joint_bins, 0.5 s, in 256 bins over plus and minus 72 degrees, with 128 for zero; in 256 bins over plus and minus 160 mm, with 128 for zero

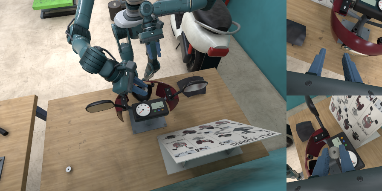R joints 57 34 -25 68 -101 85 -47, 627 -243 335, 34 62 -71, 88 -48 0, 22. L joints 79 2 -95 106 -141 96 101, 428 -82 258, 64 -3 -77, -5 -100 0, 36. Torso joints 482. Base. Camera 869 -365 786, -43 21 -88, 43 90 1

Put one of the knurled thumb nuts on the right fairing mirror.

128 128 128 128 128 128 128 1 128 128 128 128 128 128 128 84 128 105 171 128
